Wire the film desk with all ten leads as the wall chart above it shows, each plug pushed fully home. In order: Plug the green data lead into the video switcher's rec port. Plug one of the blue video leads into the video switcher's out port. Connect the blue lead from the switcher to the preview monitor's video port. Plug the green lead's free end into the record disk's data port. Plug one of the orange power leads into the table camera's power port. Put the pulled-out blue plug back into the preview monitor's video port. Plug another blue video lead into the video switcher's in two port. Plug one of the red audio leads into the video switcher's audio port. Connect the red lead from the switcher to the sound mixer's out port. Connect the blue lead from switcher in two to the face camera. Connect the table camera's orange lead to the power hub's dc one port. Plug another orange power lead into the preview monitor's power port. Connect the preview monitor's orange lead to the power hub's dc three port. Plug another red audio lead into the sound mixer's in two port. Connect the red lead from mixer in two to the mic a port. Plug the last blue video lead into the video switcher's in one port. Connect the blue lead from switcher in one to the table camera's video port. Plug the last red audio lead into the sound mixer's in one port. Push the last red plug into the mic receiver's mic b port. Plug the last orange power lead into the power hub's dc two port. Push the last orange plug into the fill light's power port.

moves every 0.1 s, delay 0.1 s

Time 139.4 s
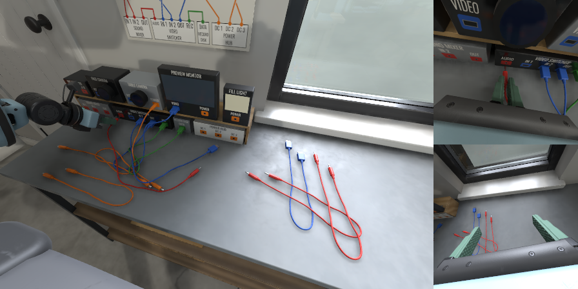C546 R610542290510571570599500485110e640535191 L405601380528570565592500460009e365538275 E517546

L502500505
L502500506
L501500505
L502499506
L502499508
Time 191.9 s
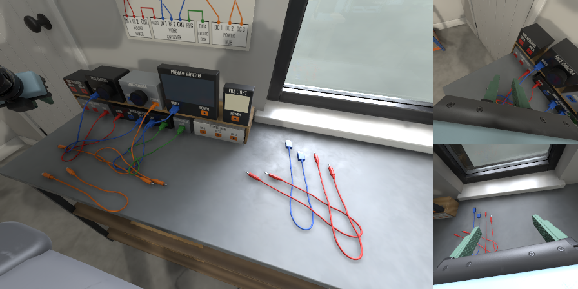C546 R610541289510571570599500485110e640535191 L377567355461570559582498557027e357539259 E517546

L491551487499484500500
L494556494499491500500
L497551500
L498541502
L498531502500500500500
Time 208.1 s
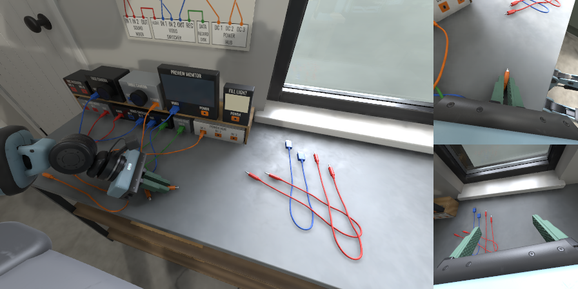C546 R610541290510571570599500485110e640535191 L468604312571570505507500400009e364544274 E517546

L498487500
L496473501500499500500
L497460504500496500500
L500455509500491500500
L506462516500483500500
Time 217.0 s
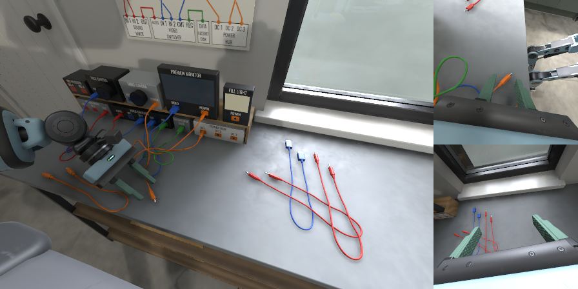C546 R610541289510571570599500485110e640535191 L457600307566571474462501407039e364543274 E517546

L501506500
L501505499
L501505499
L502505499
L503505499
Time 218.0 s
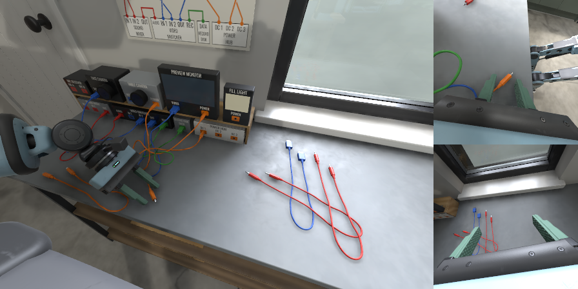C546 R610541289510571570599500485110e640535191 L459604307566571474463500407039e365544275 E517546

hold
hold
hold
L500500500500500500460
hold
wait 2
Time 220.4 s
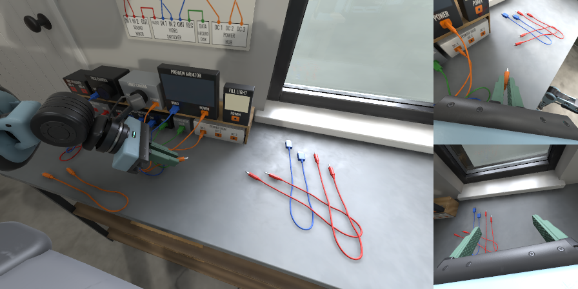C546 R610541290510571570599500485110e640535191 L480582320566571524534500406009e371541285 E517546

L526499514500475500500e532509535
L527498514500474500500e540508538
L527497514500474499500e545506537
L525497513501476499500e547504533
L521498510501478499500
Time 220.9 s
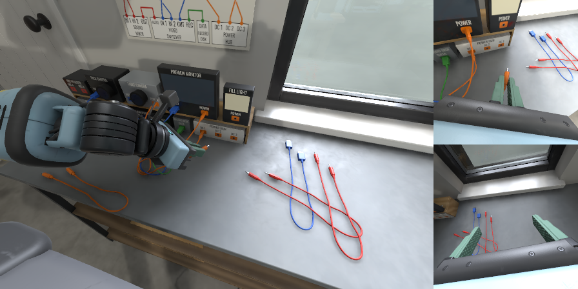C546 R610541289510571570599500485110e640535191 L495581328547571553575500434009e393544304 E517546

L517499508500482500500
L513500506500487500500
L508500504500492500500
L503500501500496500500
hold
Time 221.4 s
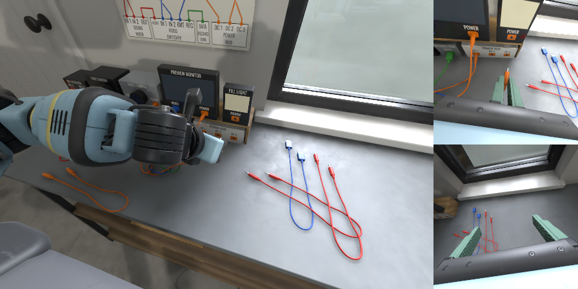C546 R610542290510571570599500485110e640535191 L501580330535570562587500451009e407546310 E517546

hold
hold
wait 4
L501501501
L505506505500497500500
L510512510500494500500
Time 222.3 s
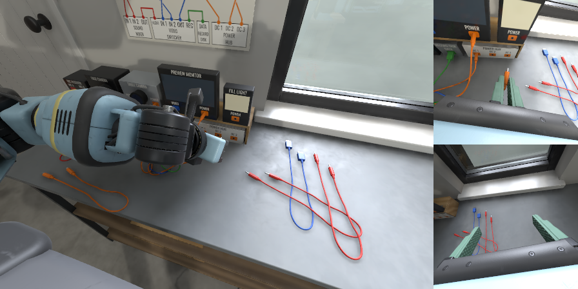C546 R610541290510571570599500485110e640535191 L502581331533570563588500453009e408546311 E517546

L514518514500492500500
L516521517500491500500e525509507
L516524519500491500500
L515524520501492499500
L512523518501495499500
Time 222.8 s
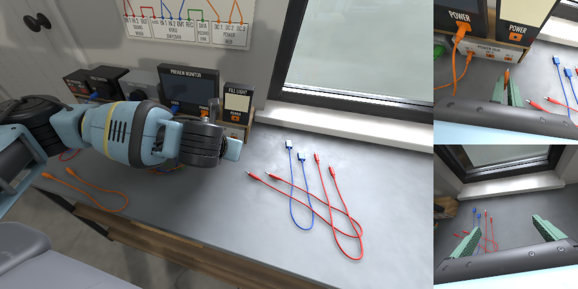C546 R610541289510571570599500485110e640535191 L510592340523570567595500467009e421552314 E517546

L509520516500497500500
L506515513
L503511509
L501506505
hold
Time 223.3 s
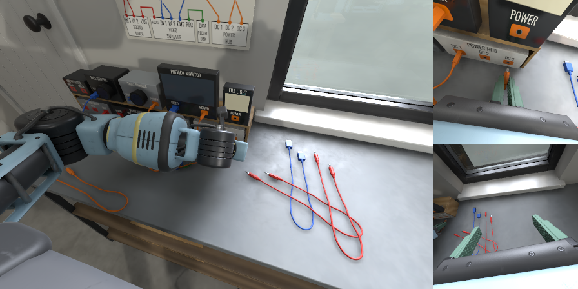C546 R610541289510571570599500485110e640535191 L513600347521570568595500470009e425556313 E517546

hold
L500500500
L500500502499500500500
L500499504
L501499506499500500500
L502500506e502495501
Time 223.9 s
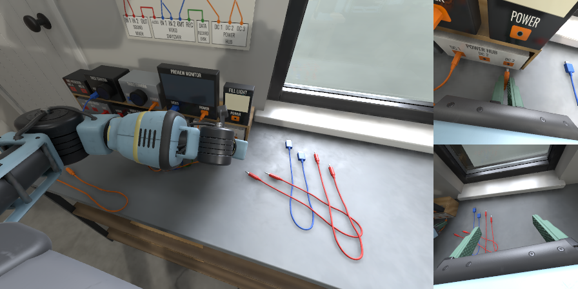C546 R610541289510571570599500485110e640535191 L513600348521571567595500470009e425556313 E517546

L502500505
L501499505
L502500505
L502500505
L502500506
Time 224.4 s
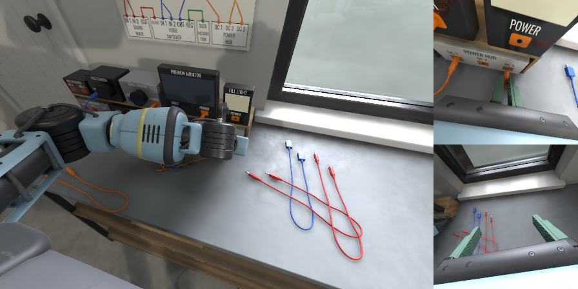C546 R610541289510571570599500485110e640535191 L514600351521572567595500470009e426555314 E517546

L502500507
L503500508
L503500509
L503500511
L504499512
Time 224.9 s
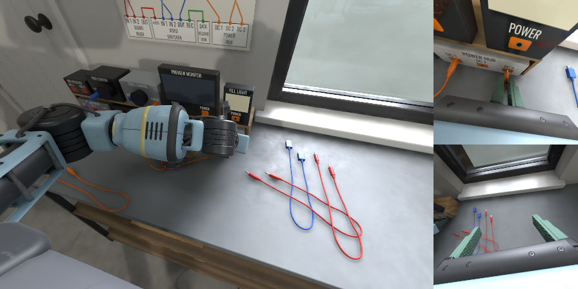C546 R610541289510571570599500485110e640535192 L515600353521573566595500470009e427555314 E517546

L504499511
L500500501501500499500
hold
L501502501501500500500
L501501501
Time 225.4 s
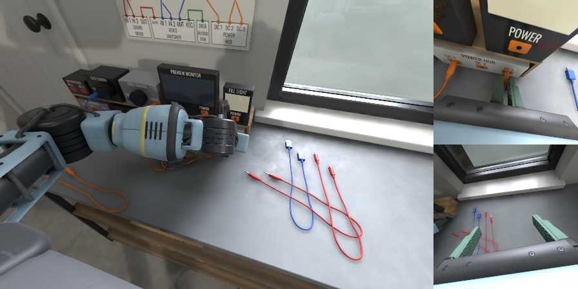C546 R610541289510571570599500485110e640535192 L515600353521572566595500470009e426556314 E517546

hold
hold
L500500500
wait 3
L500500500500500500510
L500500500500500500509
hold
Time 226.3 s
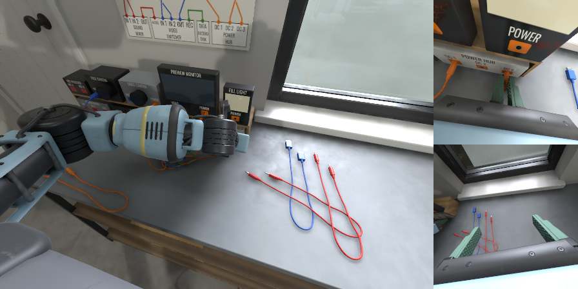C546 R610541289510571570599500485110e640535191 L514600353521572566595500470018e426556314 E517546

hold
L499496497
L496485488501500500500
L493473478
L491462471e492482502
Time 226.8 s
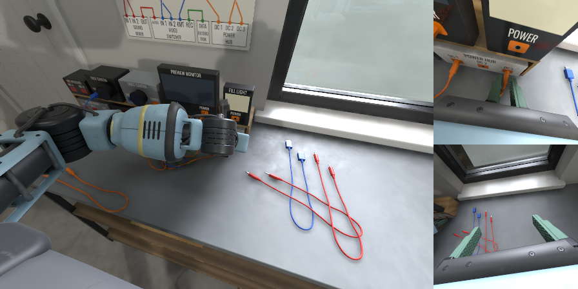C546 R610541289510571570599500485110e640535191 L513596349521571567595500470018e424553314 E517546

L490455468e495477502
L490449468e496474502
L490446469500500500500e498471502
L490445471e501469501
L491446473501499500500e505468500
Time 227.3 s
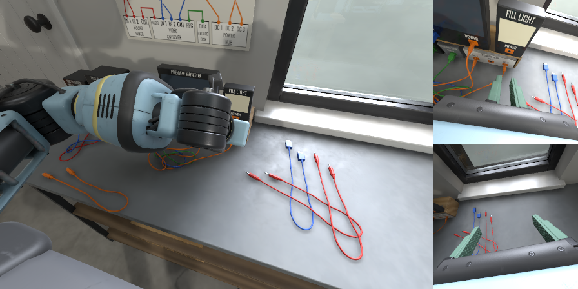C546 R610541289510571570599500485110e640535191 L508566331522571567595500470018e423539315 E517546

L492449475e504458497
Re500499499 L493458478e499452494
L494467483e496457492
L496478488e496470493
L498489494e498485496
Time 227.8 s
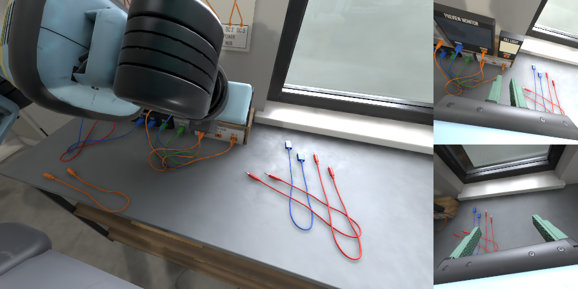C546 R610541289510571570599500485110e640535192 L504546320521570568595500470018e422519312 E517546

L500496499
hold
hold
B498499500
B489494500
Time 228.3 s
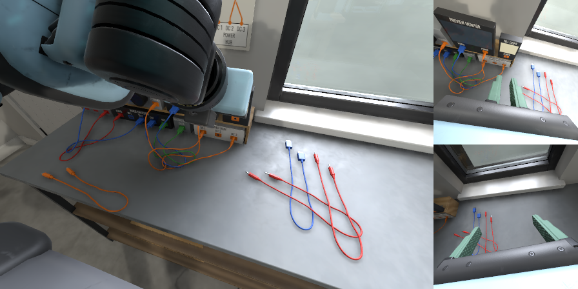C546 R610541289510571570599500485110e640535191 L504545320521570568596500470018e422517311 E517546

L500500499 B475486500
B463479500
B455474499
B453474499
B458477500
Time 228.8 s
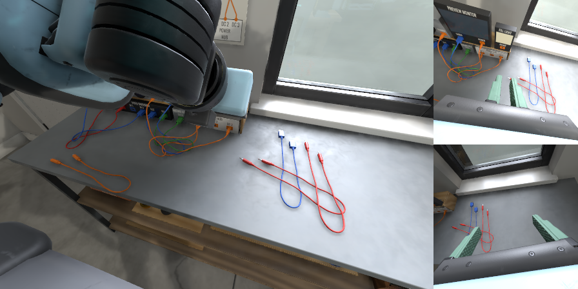C546 R610541289510571570599500485110e641535189 L504545320521570568595500470018e423517309 E517546

B468482500
B482489500
hold
hold
hold
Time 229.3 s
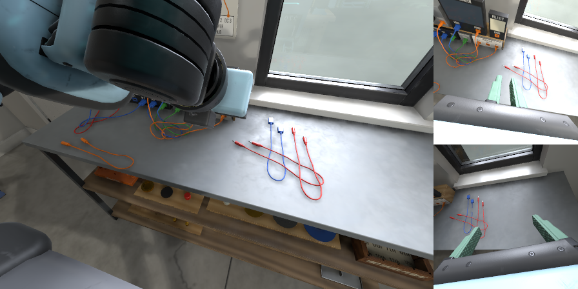C546 R610541290510571570599500485110e640535192 L504545320521570568596500470018e422517312 E517546

hold
hold
hold
hold
L504508506500494500509e511496500
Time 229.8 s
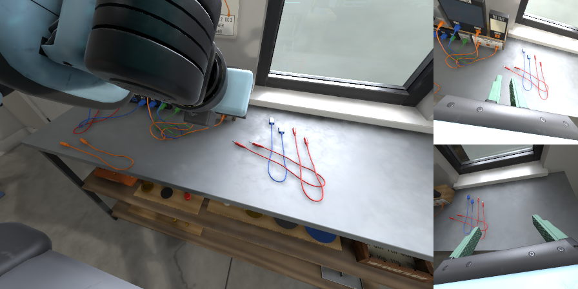C546 R610541289510571570599500485110e640535191 L504545320521570568596500470018e422517312 E517546

L509515512500486500500e521489500
L513522517500481500500e530485499
L514526521500477500500e538491500
L515529522500475500500e544492498
L516531523500473500500e547494496
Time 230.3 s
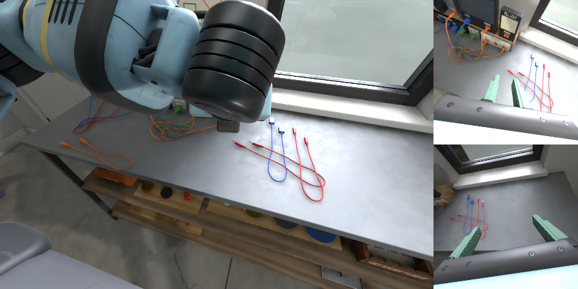C546 R610541289510571570599500485110e640535192 L511557330495570571600500507027e440512311 E517546

L517530523500473500500e549501495
L517531522499473500500e550506493
L517532522499473500500e551512491
L517532521500473500500e550518489
L516532519500475499500e548521487
